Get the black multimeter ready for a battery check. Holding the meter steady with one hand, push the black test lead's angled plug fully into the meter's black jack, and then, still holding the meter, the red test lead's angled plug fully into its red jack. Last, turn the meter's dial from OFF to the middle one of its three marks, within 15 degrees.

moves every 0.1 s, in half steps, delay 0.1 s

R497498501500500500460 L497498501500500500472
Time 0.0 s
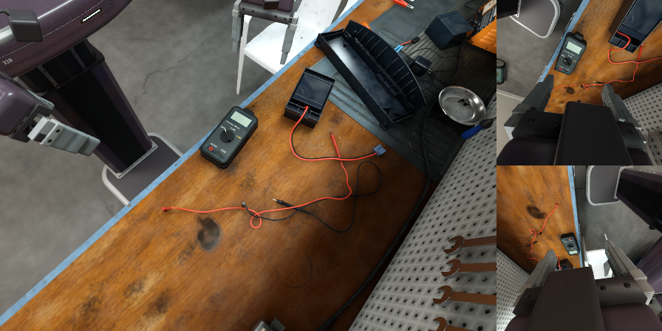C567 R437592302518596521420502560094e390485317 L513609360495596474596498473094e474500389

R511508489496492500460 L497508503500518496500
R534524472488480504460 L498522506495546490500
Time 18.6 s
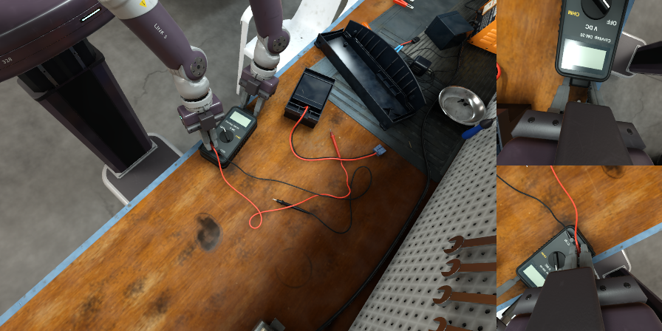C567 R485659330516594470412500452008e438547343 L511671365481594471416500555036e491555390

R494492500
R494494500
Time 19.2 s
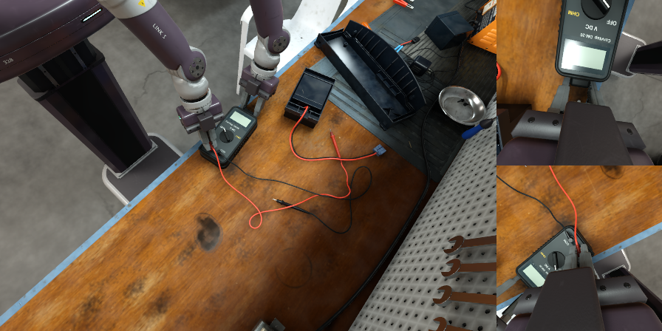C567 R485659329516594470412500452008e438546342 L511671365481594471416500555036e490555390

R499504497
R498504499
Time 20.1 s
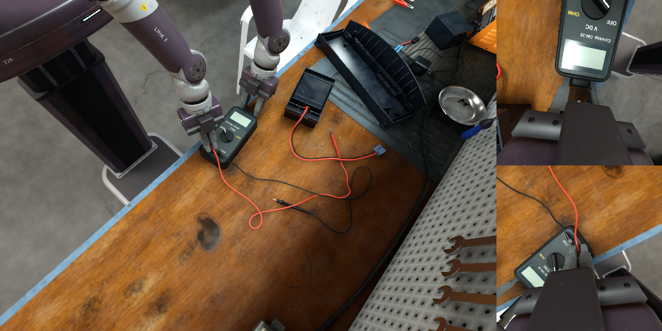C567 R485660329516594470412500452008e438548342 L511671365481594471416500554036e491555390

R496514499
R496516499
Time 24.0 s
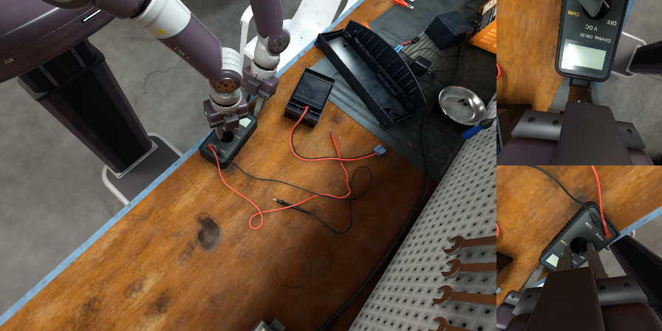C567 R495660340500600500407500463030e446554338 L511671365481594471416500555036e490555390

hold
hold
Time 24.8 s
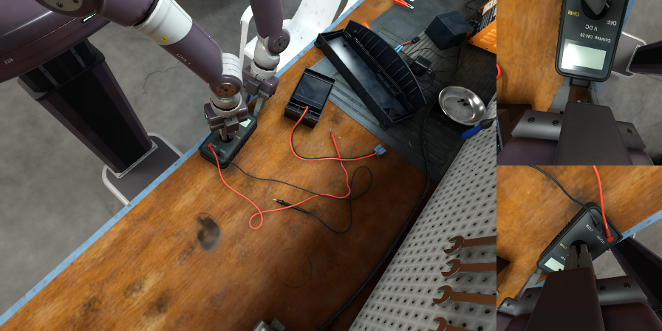C567 R495662340500600500407500463007e446555337 L511671365481594471416500555036e490555390

R497498501500528500500
R497498501500544500500
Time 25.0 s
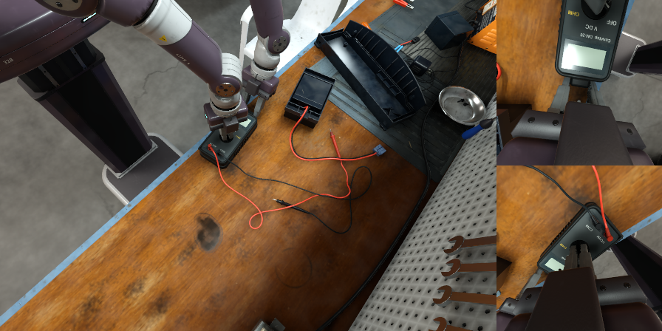C567 R495662340500600500405500469008e446555338 L511671365481594471416500555036e490555390

R498498499500558500500
R498498499500566500500
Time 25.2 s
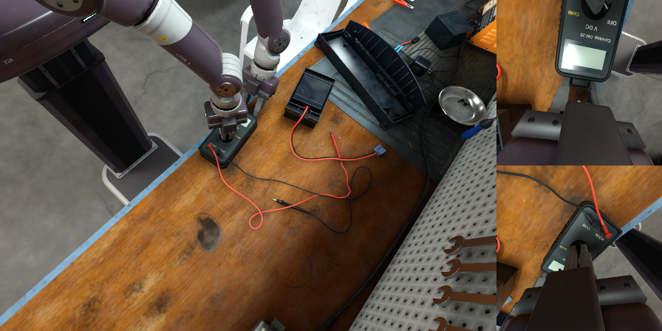C567 R495662340500600500401500486008e446555337 L511671365481594471417500555036e490555390

R498498499501568498500
R497498501501566498500
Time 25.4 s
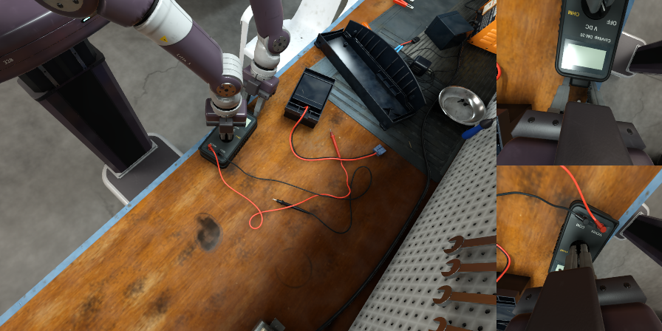C567 R495662340500600500401500511008e446555337 L511671365481594471416500555036e490555390

R497498501500562500500
R497498501500552500500
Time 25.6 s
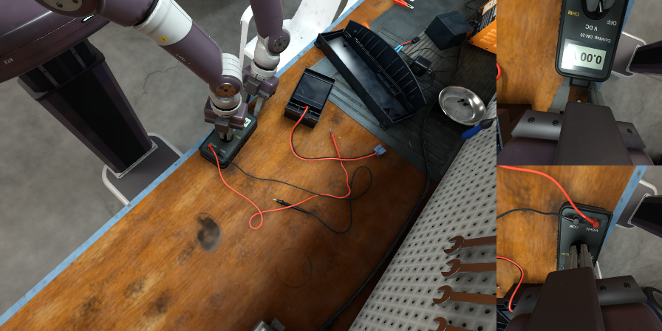C567 R495662340500600500406500534008e446555337 L511671365481594471416500555036e490555390

R497498501500538500500
R497498501500522500500
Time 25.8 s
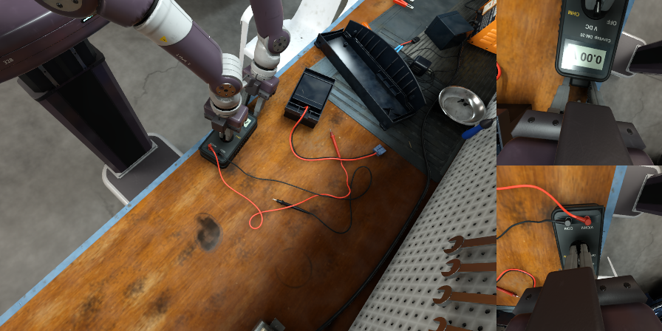C567 R495662340500600500413500550008e446555337 L511671365481594471416500555036e490555390

hold
hold
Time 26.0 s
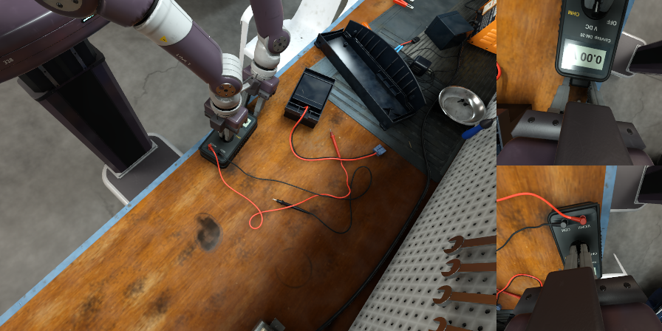C567 R495662340500600500417500555008e446555337 L511671365481594471416500555036e490555390

hold
R498498499500498500522 L496498499500500500528
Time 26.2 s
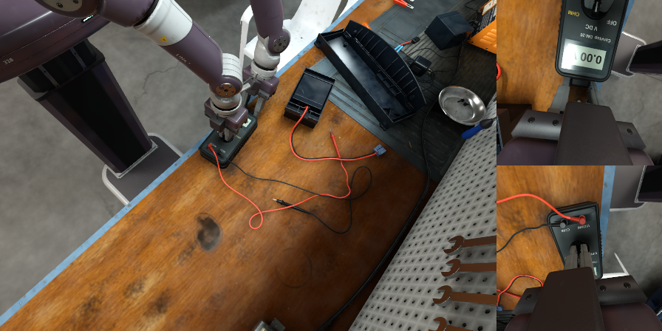C567 R495662340500600500417500555008e446555337 L511671365481594471416500555036e490555390

hold
hold
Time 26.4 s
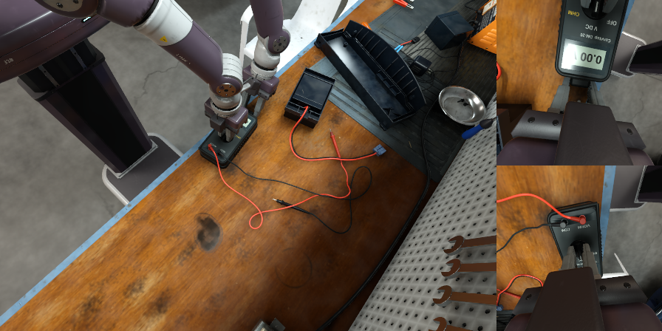C567 R495662340500600500416500555030e446555337 L511671365481594471416500555063e490555389

hold
R496486500 L499488504
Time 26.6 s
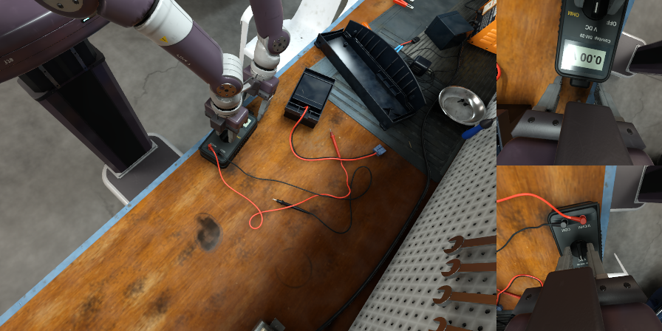C567 R495662340500600500416499555030e446555337 L511671365481594471416500555064e490555389

R496466500 L503470510
R490448498500500496500 L504454517501498496500
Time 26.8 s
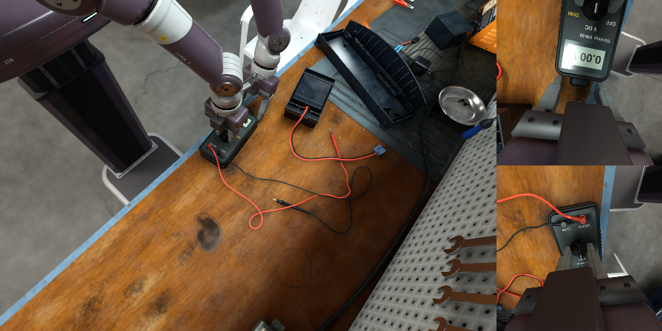C567 R495659340500600500416500555030e445552337 L512668366481594471416500555064e490553390

R476442491500500489500 L502450522504498491500
R459442484500500483500 L497454525508496484500
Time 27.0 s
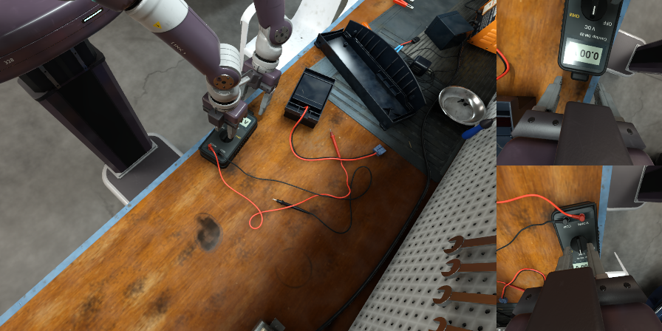C567 R494653339503600500416503555030e444545337 L513663368485595472416502554064e489548391

R441442475499500476500 L494460528511496476500
R432446471498500471500 L490464531513494471500
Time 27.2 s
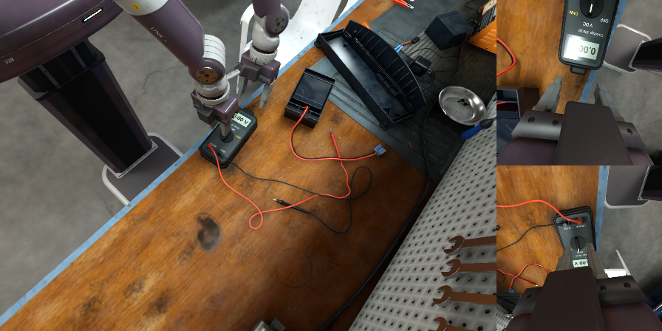C567 R488647337512599500417510555030e439534336 L512659371493597475415507553064e485542392

R435452475499500474500 L490466532514494469500
R446458479500500478500 L491466533514494469500
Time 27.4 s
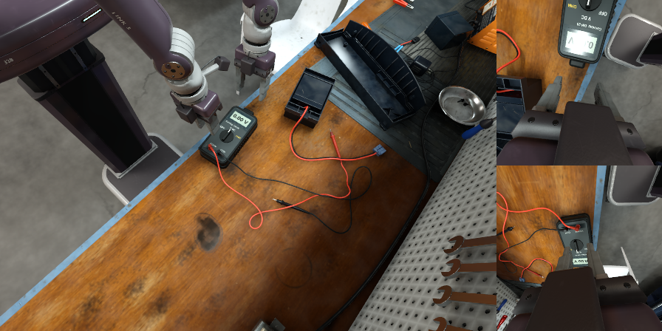C567 R482642334523597500418519555030e433526334 L511656374504598480415514551064e479537393

R459468484500502483500 L491466535514494469500
R473480487500500489500 L492466531513494471500
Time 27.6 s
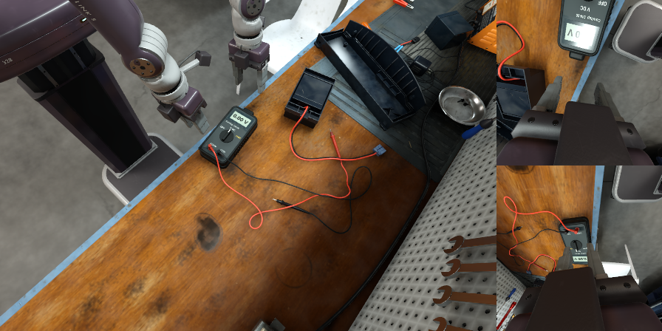C567 R477639333529596500420524555030e429521333 L511652378515598484416521550064e472533394

R485490494500500496500 L493474523511494478500
R494496498 L495486513506498490500
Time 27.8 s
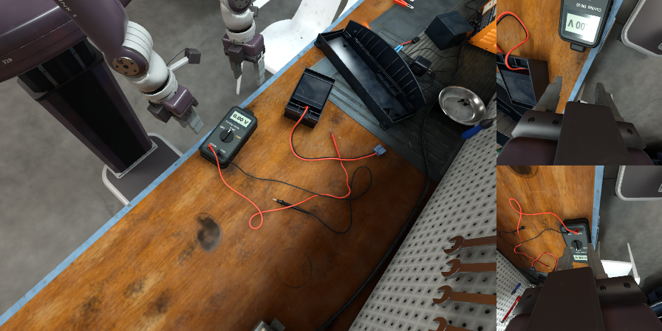C567 R476637332531595500421526555030e428520332 L510649380524596489417526549064e468531394

L498496506503500497500
hold
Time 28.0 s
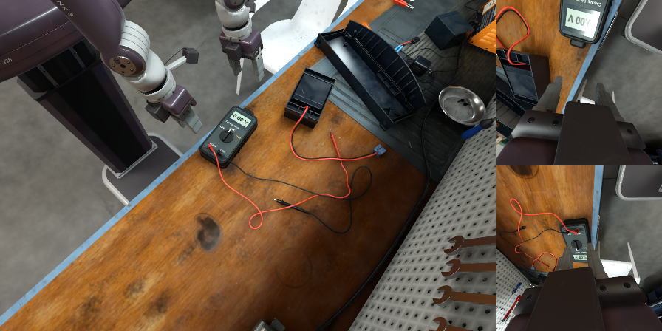C567 R476637332531595500421526555030e428520332 L510649381525596490417527549064e468530394

hold
hold
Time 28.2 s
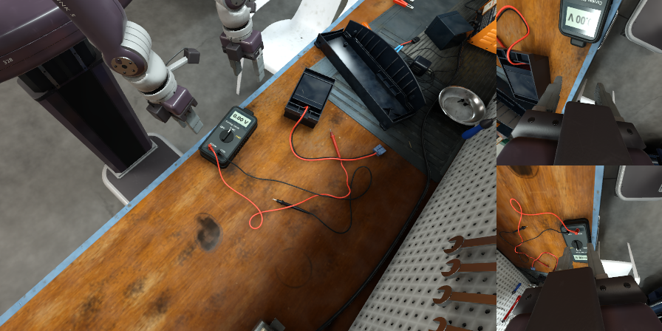C567 R476638332531595500421526555030e428520332 L510649381525596490417526549064e468530394

hold
hold
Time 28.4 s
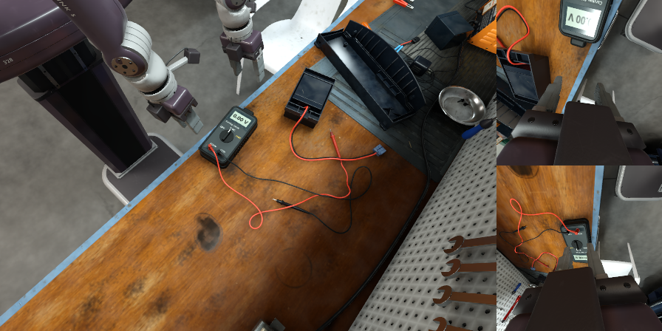C567 R476638332531595500421526555030e428520332 L510649381525596490417526549064e468530394

hold
L496498500
hold
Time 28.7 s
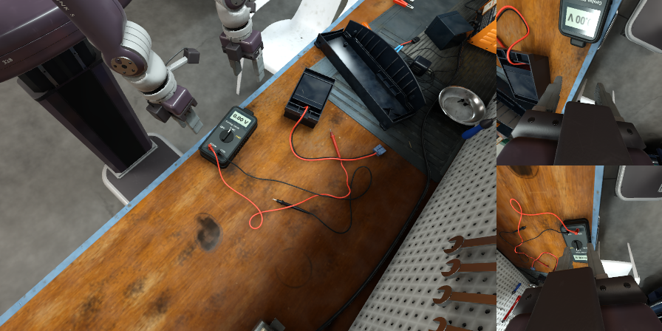C567 R476638332531595500421526555030e428520332 L510649381525596490417526549064e468530394

hold
hold
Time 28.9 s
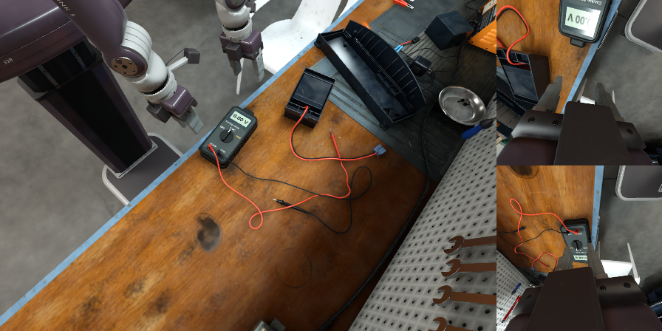C567 R476638332531595500421526555030e428520332 L510649381525596490417526549064e468530394

hold
hold
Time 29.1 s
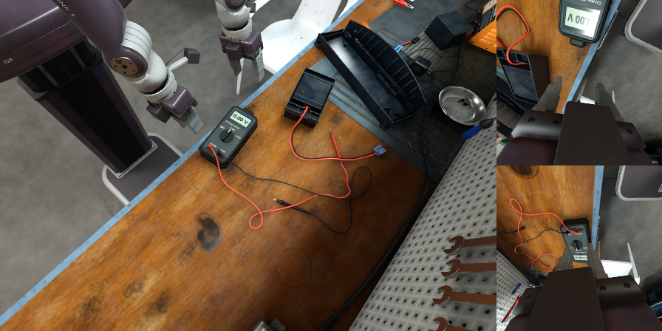C567 R476638332531595500421526555030e428520332 L510649381525596490417526549064e468530394

hold
hold
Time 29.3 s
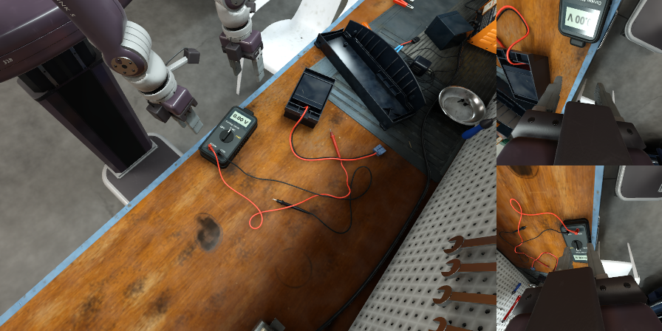C567 R476638332531595500421526555030e428520332 L510649381525596490417526549064e468530394

hold
hold
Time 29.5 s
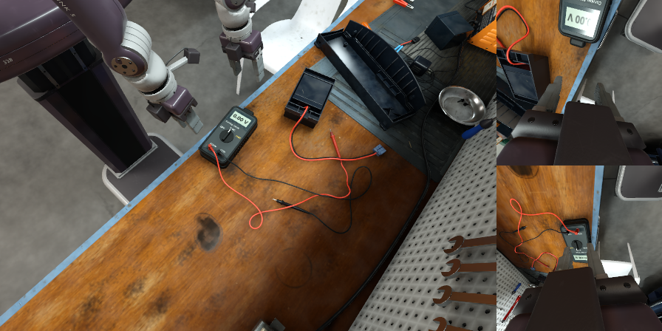C567 R476638332531595500421526555030e428520332 L510649381525596490417526549064e468530394

done
